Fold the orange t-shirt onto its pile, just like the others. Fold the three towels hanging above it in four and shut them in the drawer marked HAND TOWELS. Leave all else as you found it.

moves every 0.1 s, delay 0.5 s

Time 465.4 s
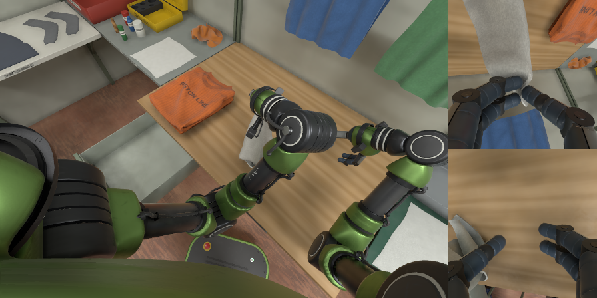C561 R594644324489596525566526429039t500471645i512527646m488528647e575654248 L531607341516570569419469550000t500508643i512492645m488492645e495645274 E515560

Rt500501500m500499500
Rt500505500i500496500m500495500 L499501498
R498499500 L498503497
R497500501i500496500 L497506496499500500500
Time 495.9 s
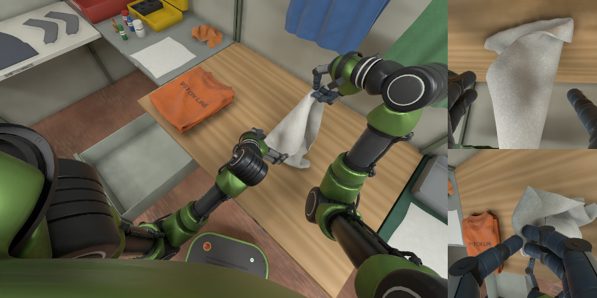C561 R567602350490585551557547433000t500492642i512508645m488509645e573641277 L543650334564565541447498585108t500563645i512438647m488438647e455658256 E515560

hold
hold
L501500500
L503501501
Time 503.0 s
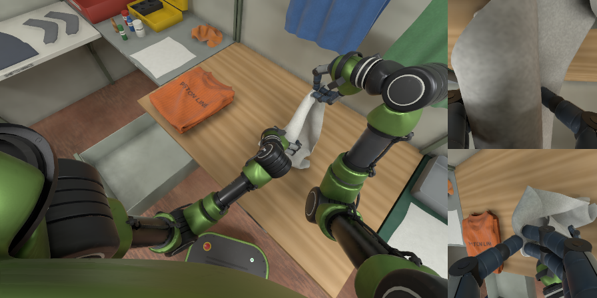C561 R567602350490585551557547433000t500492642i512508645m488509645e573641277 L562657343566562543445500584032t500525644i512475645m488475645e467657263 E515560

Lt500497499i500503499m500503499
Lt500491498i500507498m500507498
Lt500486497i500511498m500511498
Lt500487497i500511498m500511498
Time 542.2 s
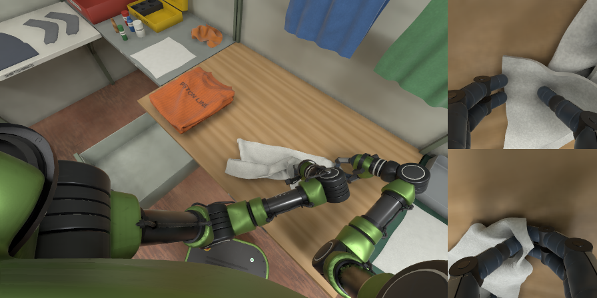C560 R616688325472593522554534423000t500492642i512507643m488509645e577655243 L575686313509599509472494596035t500526645i512475647m488475647e494647267 E515560

L498501503t500484494i500513496m500512496
L499501502502500500500i500510498m500509498
L499500502t500494499i500507499m500506499
L499500502502499501500t500497501i500504500m500504500
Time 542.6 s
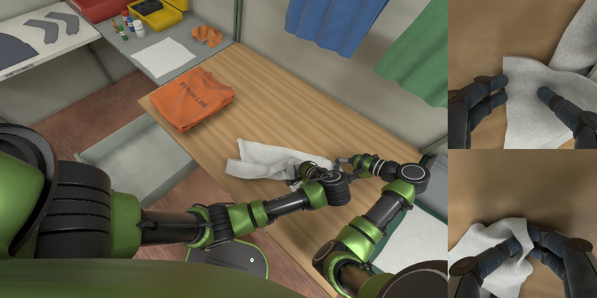C560 R616688325472593522554534423000t500492642i512507643m488509645e577655243 L575686313508599512472490595031t500525645i512476646m488476646e494647266 E515560

L498501502502499501500t500496500i500504500m500504500
L498501502t500497500
L498501502502500500500t500496499m500505499
L498501502503500501500t500496499i500504499
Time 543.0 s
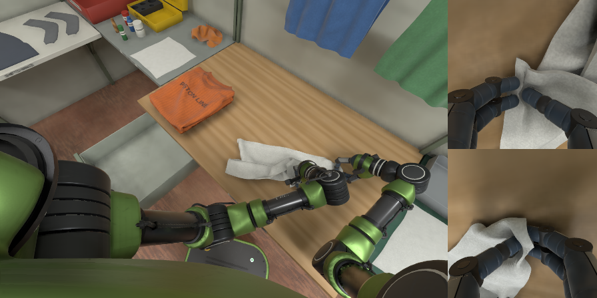C561 R616688325472593522554534423000t500492642i512507643m488509645e577655243 L575687314507599513472490595002t500508639i512489643m488490642e494647266 E515560

L498502502503500501500t500492497i500507498m500508498
L498502502504500501500m500508497
L498501503504500501500t500491496i500508497m500509497
L498501503504499501500t500490496i500509497m500510496
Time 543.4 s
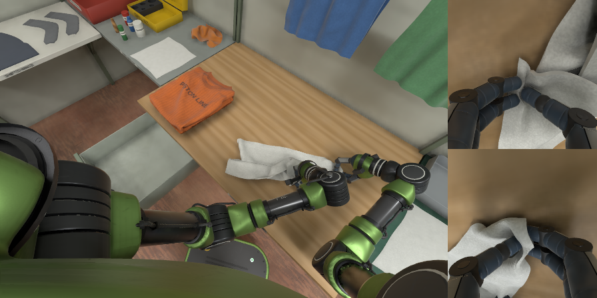C560 R616688325472593522554534423000t500492642i512507643m488509645e577655243 L575687315506599516471487595000t500507641i512491644m488491644e494647266 E515560

L498502503504499501500
L499502502504499501500
L499501501504500501500t500489495
hold
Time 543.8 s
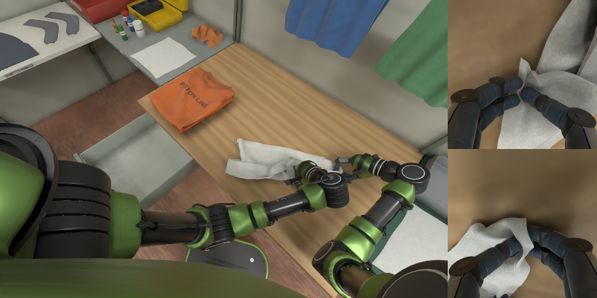C560 R616688325472593522554534423000t500492642i512507643m488509645e577655243 L574687316505598519471483594000t500507641i512492644m488491644e494647266 E515560

Lm500511496
L499502501
hold
Li500509497
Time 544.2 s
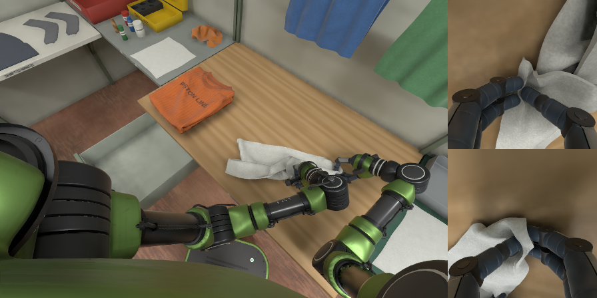C560 R616688325472593522554534423000t500492642i512507643m488509645e577655243 L574687317504597524471478593000t500507642i512493644m488491644e494647265 E515560

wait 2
L498501500499500499500i500509496
L499500499
L499498498498499498500
L499495497498499497500
L500493496497498495500
L500491494496498494500
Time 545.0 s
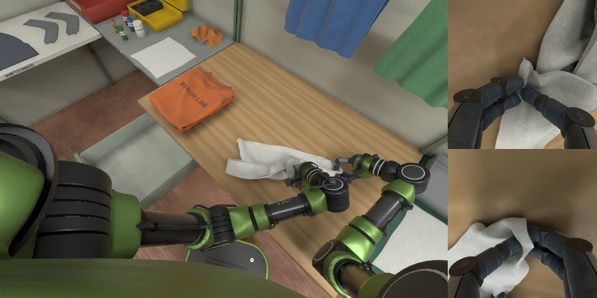C560 R616688325472593522554534423000t500492642i512507643m488509645e577655243 L574687317503597526471476593000t500507642i512493644m488492645e494647265 E515560

L501492492495497494500
L501494490495497494500
L502497489495496494500
L502499488496496495500
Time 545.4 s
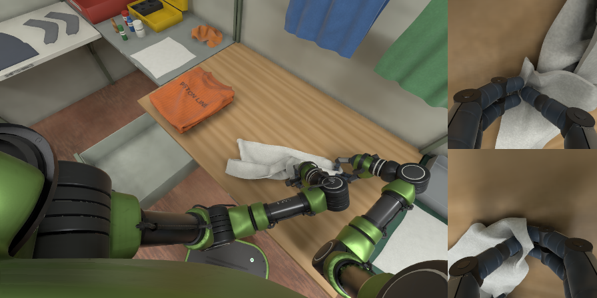C561 R616688325472593522554534423000t500492642i512507643m488509645e577655243 L574686316505597524470479593000t500507642i512493644m488492645e494647265 E515560

L502500486496496495500
L502500485496496495500
L502500483496495496500
L503501482497495496500m500511495
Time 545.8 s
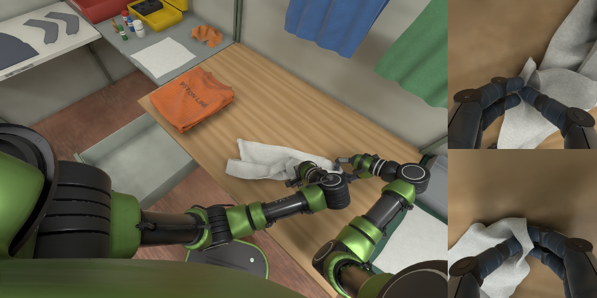C561 R616688325472593522554534423000t500492642i512507643m488509645e577655243 L575684314511598519465486593000t500507642i512494644m488492645e493648265 E515560

L503502481497495497500
L502502482497496497500
L502502484498496498500
L501502486499497498500
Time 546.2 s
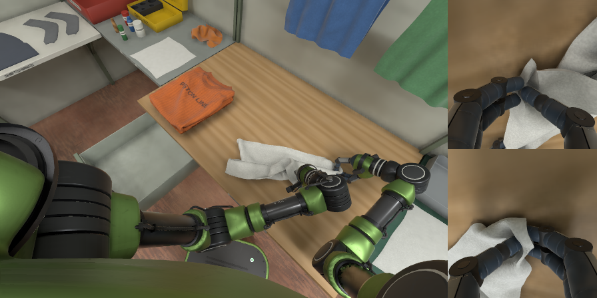C561 R616688325472593522554534423000t500492642i512507643m488509645e577655243 L576684309517597515460493591000t500507642i512494644m488492645e492649264 E515560

L501502490499498499500
L500501493t500490496i500507497m500510496
L499500497499499500500t500494497i500504498m500507497
Lt500495498i500503499m500506498
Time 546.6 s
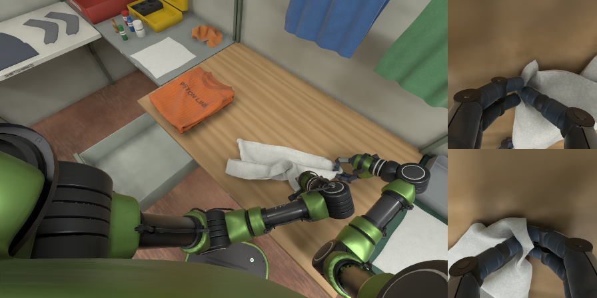C561 R616688325472593522554534423000t500492642i512507643m488509645e577655243 L577684303520597512455498589000t500507642i512494644m488492645e492649263 E515560

L498498500t500498500i500501500m500503499
L498497501t500505502i500495501m500497500
L498496501t500512503i500490502m500491501
L497496501t500510503i500492502m500493502
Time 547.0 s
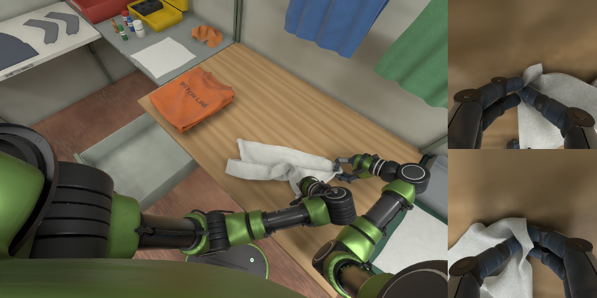C560 R616688325472593522554534423000t500492642i512507643m488509645e577655243 L578685299521597512452500588000t500507642i512494644m488492645e492649262 E515560

L497496501t500512501i500489501m500489501
L497496502t500505500i500495500m500495500
L497495502t500508500i500491500m500492500
L497495502t500503500i500496500m500496500
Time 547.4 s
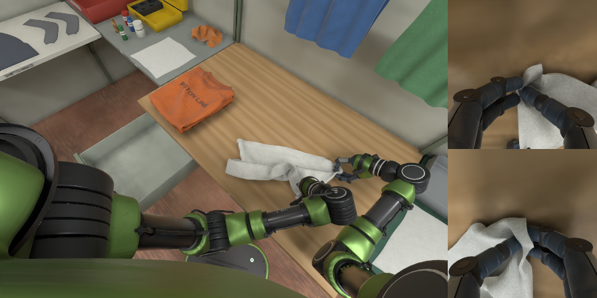C561 R616688325472593522554534423000t500492642i512507643m488509645e577655243 L578685299521597511451501587000t500508643i512492645m488491645e492649262 E515560

L497495502t500508500i500492500m500492500
L497495502t500504500i500496500m500496500
L497494503t500508500i500492500m500492500
L496494503t500503500i500496500m500496500
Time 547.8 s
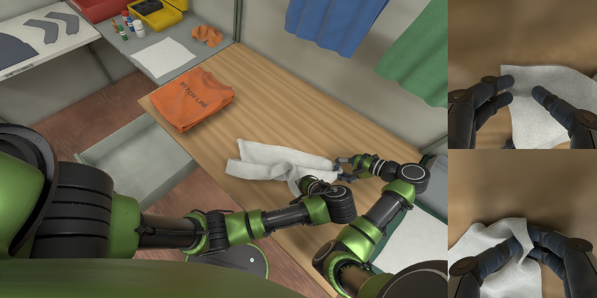C561 R616688325472593522554534423000t500492642i512507643m488509645e577655243 L577684299521597511451501587022t500521645i512481647m488481647e491649262 E515560

L496494503t500508500i500492500m500492500
L496494503t500504500i500496500m500496500
L496493503t500508500i500492500m500492500
L496493502
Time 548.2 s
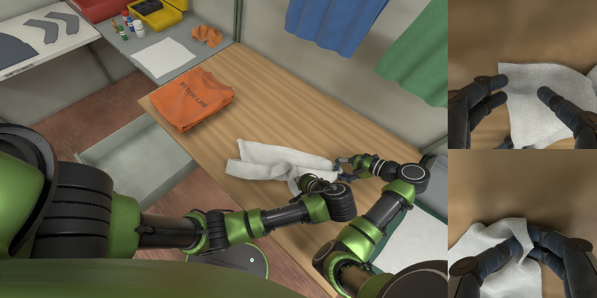C561 R616688325472593522554534423000t500492642i512507643m488509645e577655243 L577682300521597511451501587036t500527645i512474647m488474647e491649262 E515560

L497495501
hold
L499499500
hold
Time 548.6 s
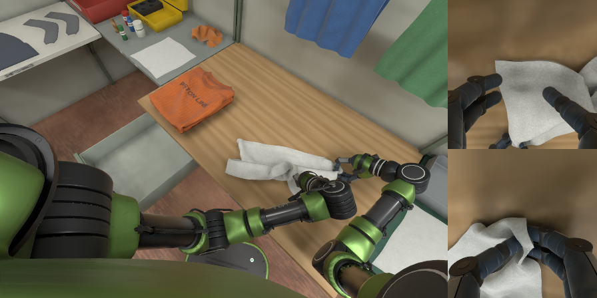C561 R616688325472593522554534423000t500492642i512507643m488509645e577655243 L576680301521597511451501587047t500533645i512468647m488468647e491649262 E515560

hold
L500500500500499500500t500497500i500502500m500502500
L501500501499498501500t500494499i500505499m500505499
L502501503498497503500t500498500i500502500m500502500
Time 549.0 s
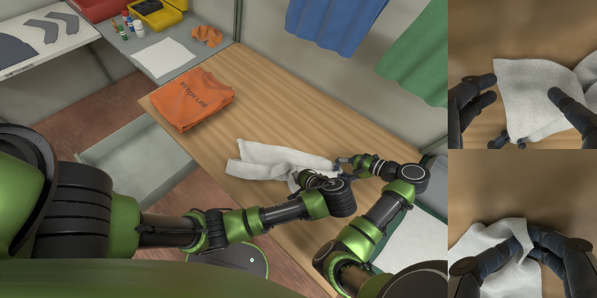C561 R616688325472593522554534423000t500492642i512507643m488509645e577655243 L575678302521597511451501587060t500539645i512462647m488462647e491649263 E515560

L503502505498496505500
L505503506497495506500
L505506505497494506500
L504508505497495504500
L502511503498496503500t500499500
L500512502i500501500m500501500
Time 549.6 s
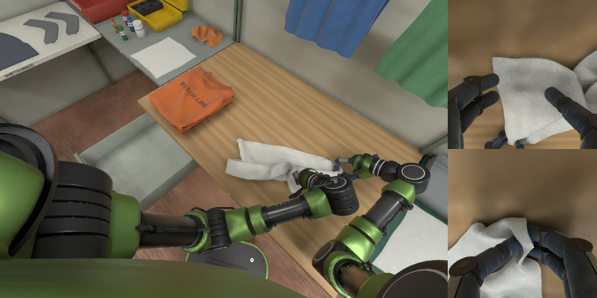C560 R616688325472593522554534423000t500492642i512507643m488509645e577655243 L575679303519598510449501586054t500536645i512465646m488465646e492648263 E515560

L500512500
L499510500t500496500i500503500m500503500
L499508500500500500500t500499500i500501500m500501500
hold
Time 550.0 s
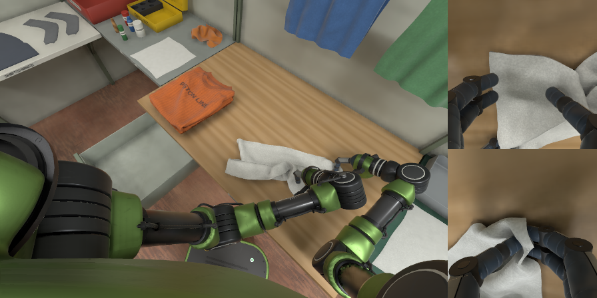C561 R616688325472593522554534423000t500492642i512507643m488509645e577655243 L577681305512599508444500583055t500537645i512464647m488464647e498645265 E515560

hold
Lt500501500
hold
hold
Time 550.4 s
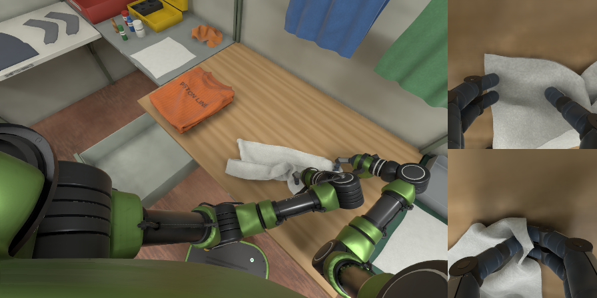C561 R616688325472593522554534423000t500492642i512507643m488509645e577655243 L577685305510599507443500582052t500534645i512465647m488465647e499644266 E515560

L499500499
L499501499
hold
L499501500
L499501500
L500502500
Lt500498500i500502500m500502500
L499501500t500493499i500505499m500505499
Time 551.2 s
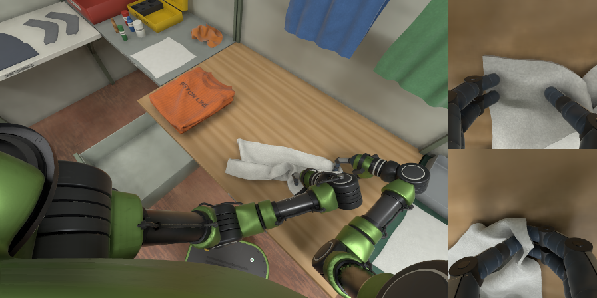C561 R616688325472593522554534423000t500492642i512507643m488509645e577655243 L577686305510599507443500582052t500535645i512466647m488466647e499645266 E515560

L499501500t500489498i500508499m500508499
Lt500490498i500508499m500508499
L499501500t500491498i500509499m500508499
L499501500t500495499i500506500
Lt500499501m500503500
L499501500
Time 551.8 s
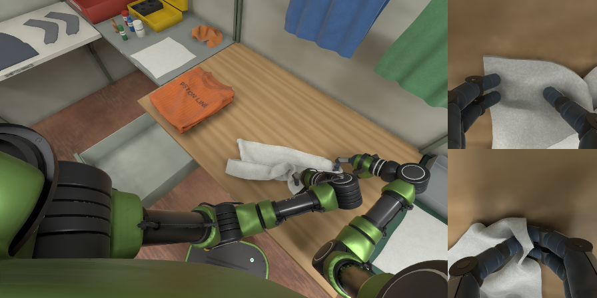C560 R616688325472593522554534423000t500492642i512507643m488509645e577655243 L578687305510599507443500582049t500533645i512467646m488467647e499644266 E515560

Li500500501m500500501
L499502500t500501501
hold
Lt500501501i500500501
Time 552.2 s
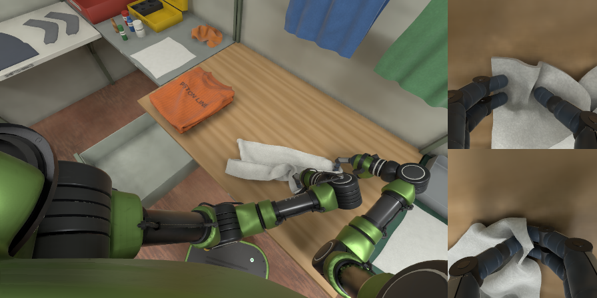C560 R616688325472593522554534423000t500492642i512507643m488509645e577655243 L578687305510599507443500582028t500522643i512476645m488477645e499645266 E515560

Lt500502500i500499501m500499500
L499501500t500504500i500498501m500497500
Lt500506501i500496502m500496501
Lm500496501
Lt500504501i500495502
Lt500503500i500494501m500498500
Lt500501500i500496501m500501499
Li500496502m500501500
Lt500497500i500500501m500503500
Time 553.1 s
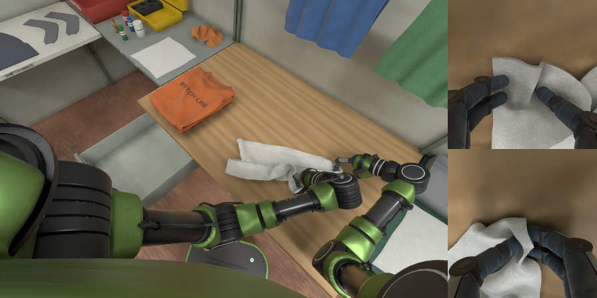C560 R616688325472593522554534423000t500492642i512507643m488509645e577655243 L578687305510599507443500582033t500526645i512476645m488475646e499644266 E515560

Lt500490497i500506499m500508498
Lt500483494i500512497m500513496
Lt500484495i500513497m500513496
Lt500488497i500511498m500510498
Lt500495500
Lt500500502i500502501m500501501
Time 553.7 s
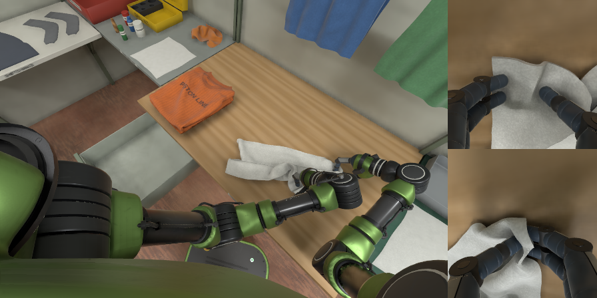C560 R616688325472593522554534423000t500492642i512507643m488509645e577655243 L578687305510599507443500582037t500529645i512475646m488474647e499644266 E515560

L499501499t500502503i500500502m500499502
Lt500503502i500499502m500498502
L499502500t500503502
hold
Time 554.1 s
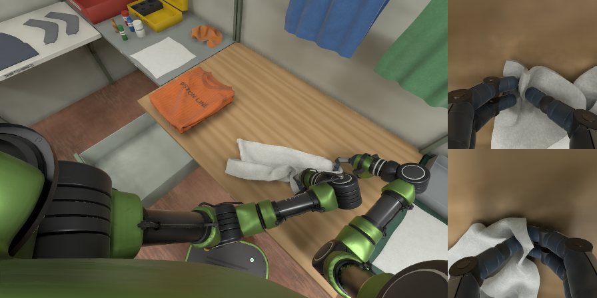C561 R616688325472593522554534423000t500492642i512507643m488509645e577655243 L578687305510599507443500582006t500511640i512487643m488488643e499644266 E515560

Lt500503502i500497502m500499501
hold
Lt500504501i500495502m500497501
Lt500506501i500493502m500495501
L499501500t500506501i500492502m500494501
Lt500506501i500491502m500495501
L499502499i500490502m500496500
Lt500501501i500493502m500499500
L499502499t500498500i500499502m500502500
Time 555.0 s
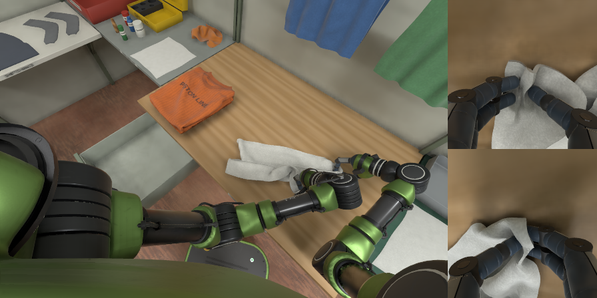C560 R616688325472593522554534423000t500492642i512507643m488509645e577655243 L578687305510599507443500582011t500515644i512488645m488485646e499644266 E515560

L498501499t500494498i500503500m500506499
Lt500489496i500507498m500509497
Lt500485494i500511497m500513496
L499502500i500510497
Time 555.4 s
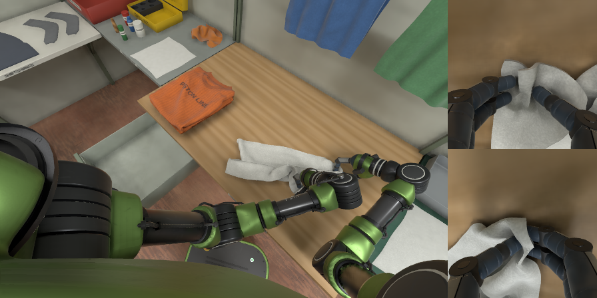C560 R616688325472593522554534423000t500492642i512507643m488509645e577655243 L578687305510599507443500582022t500521645i512483645m488480647e499644266 E515560

Lt500489496i500509497m500510497
Li500508497m500509497
Li500508498m500508497
Lt500492497i500507498
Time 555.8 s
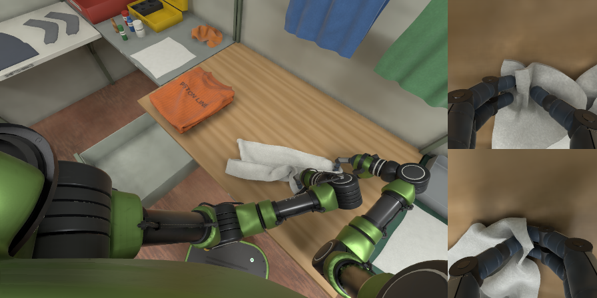C560 R616688325472593522554534423000t500492642i512507643m488509645e577655243 L578687305510599507443500582014t500516644i512485645m488484646e499644266 E515560

L499502500t500490496i500509498m500509497
Lt500489495i500509497m500510496
hold
L499501500t500488495i500509496
hold
Li500509497
Lm500511496
L499502500
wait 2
L499501500i500510497
hold
Li500510496
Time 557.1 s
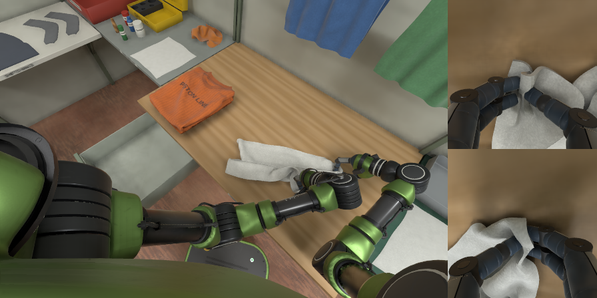C560 R616688325472593522554534423000t500492642i512507643m488509645e577655243 L578687305510599507443500582002t500510642i512491645m488489645e499644266 E515560

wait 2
R498500500
R498499500500501500500 L498500500501500500500
R496496501500501499500 L497498500
R495493501501502498500 L496496500502501499500
R494489503501502498500 L494493501504501499500
R493486503501503498500 L493491501505501498500t500488495m500511496
R492483505501503497500 L492488502506501498500
R490481505502503497500t500507497i500496499m500494498 L491486503506502498500
R489477507503504496500t500502500i500500501m500498500 L489484503507502497500t500487494i500510496
R488474508503504496500 L488481504507502497500
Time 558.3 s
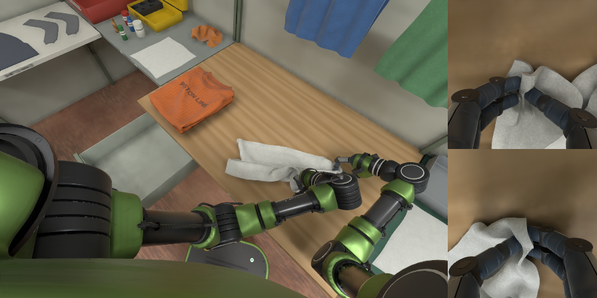C561 R615687325472594522554534423000t500492642i512507644m488509644e576655242 L577687305510599508443499582002t500510643i512491644m488490645e498645266 E515560

R486472509503504496500t500503499i500499500 L487479505508501497500
R485471509503503497500t500504499i500498499m500497499 L486478505508501497500
R484470510503502497500i500497499 L485478506508500497500
R484469510503501497500 L484477506507500497500
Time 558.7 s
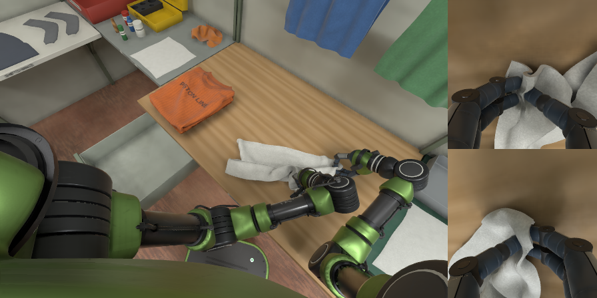C561 R613682327477594525552533421000t500492642i512507644m488509645e574656241 L575683306513598515444495583001t500509643i512492644m488490645e495647264 E515560

R483469511503501497500m500496499 L484475507507499498500
R483469512503500497500 L483475508507499498500
R482469512503500497500 L482474509507498498500
R481468512503499497500t500504498 L480473509507498497500
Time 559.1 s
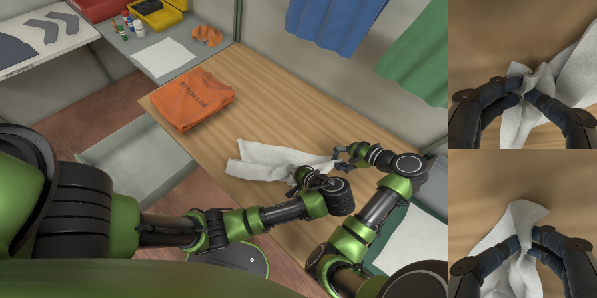C561 R609674330482594528550534420000t500492643i512508645m488509645e572656241 L571677308516596522445490583001t500509643i512492644m488490645e490649263 E515560

R480468512503499498500 L480472510507497497500
R479467513504499498500 L479471510506497498500
R479467513504499498500 L479471511506497498500
R480467513504498498500 L479471511506497498500
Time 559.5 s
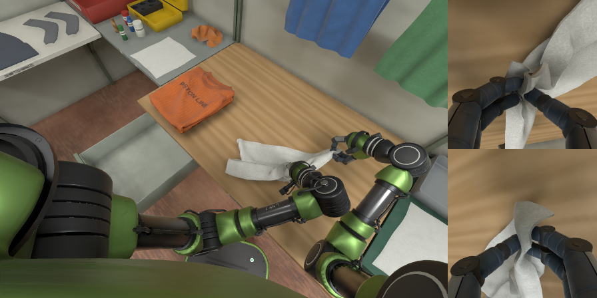C561 R603662335487594532550535420000t500492643i512508645m488509646e572656243 L565667311520593531445484582001t500509643i512492644m488490645e486651262 E515560

R480467512504498499500 L479470511506496498500
R480467512503498499500 L480469511506496498500m500511496
R480466512503498499500 L480468510506496498500
R480466512504499499500 L481468510506497498500
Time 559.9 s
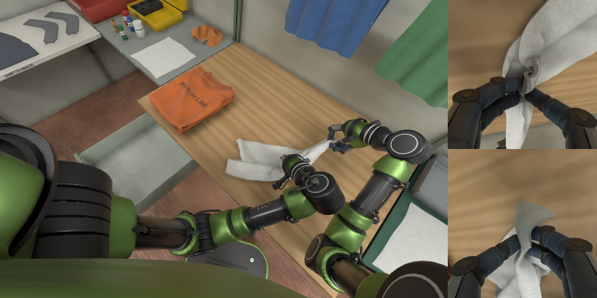C561 R597650339489593536552536422000t500492643i512508645m488509646e572655247 L559658315522589539442480579001t500510643i512493644m488490645e483653261 E515560

R480465511504499499500 L480468510506497498500
R480465511504499499500 L480467510506497498500m500511495
R480464512504499499500 L480466511506497499500
R479464512504499499500 L479465512506497499500
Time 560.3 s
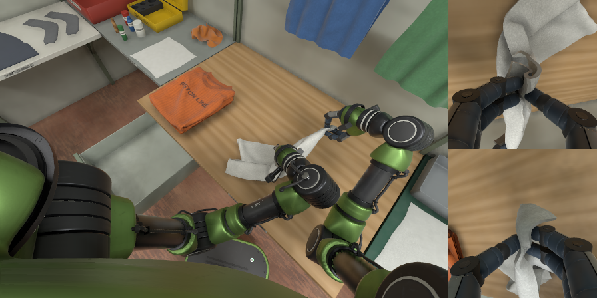C561 R590639344490591540554538425000t500492643i512508645m488509646e574653253 L552647319522586546438476575001t500510643i512493644m488490645e482653262 E515560

R479463512504499499500 L479464512506497499500
R479463512504499500500 L479463511506497499500
R480462511504500500500 L480462510506497499500
R481462509504500500500 L482463510506497499500
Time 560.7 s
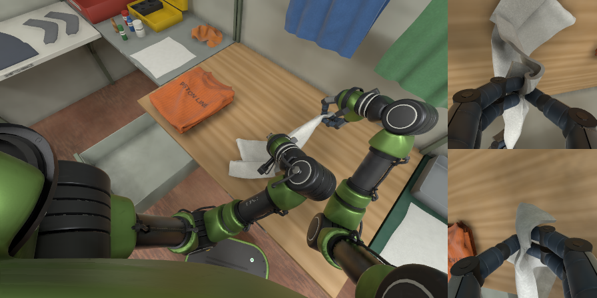C561 R583627349491590543556541428000t500492643i512508645m488509646e575650261 L545635323523582553435473571001t500510643i512493644m488491645e482653263 E515560

R484462507504500500500 L484462508506497499500
R486463505504499500500 L487463505505497500500
R490463502504499501500 L490463502505497500500
R493463500504499501500 L494463500505497500500
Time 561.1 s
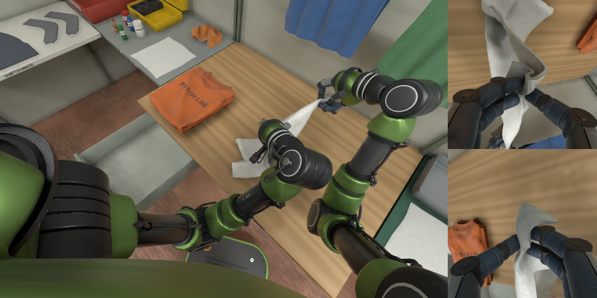C561 R576614353491588547557543430000t500492643i512508645m488509646e575645271 L538623328522578559432469566001t500510643i512493644m488491645e485651265 E515560

R496463498504499501500 L496464498505498499500
R497465497503499501500 L497465497504498499500
R498468497503499501500 L497468497503498500500
R497471498 L498471497503498500500
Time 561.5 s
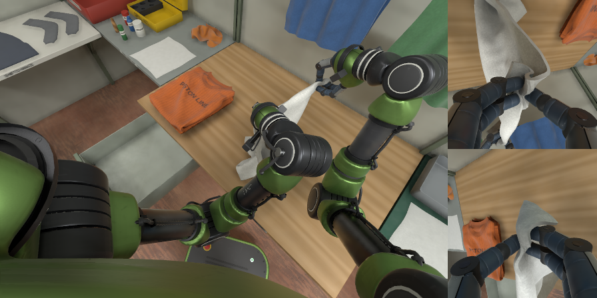C561 R571601356491585551557547432000t500492643i512508645m488509645e575639280 L532609331521573565430465562001t500510643i512493644m488491645e491648268 E515560

R498475498502499501500 L498475498503498500500
R498478498502499501500 L498479498
R498482498 L498483499502499500500
R498486499502500500500 L499486498
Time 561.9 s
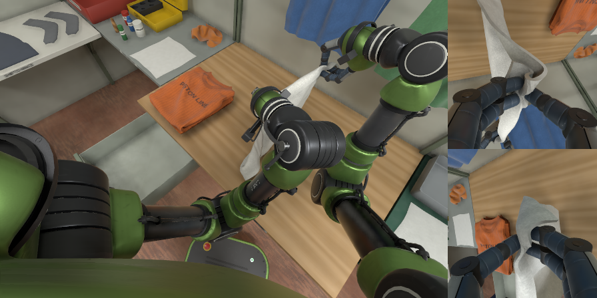C561 R569588357489583555557550435000t500492643i512508645m488509645e577632288 L531596331519570569428462558001t500510643i512493644m488491645e500643270 E515560

R498490499 L499490499501499500500
R498493499 L499493499
hold
hold
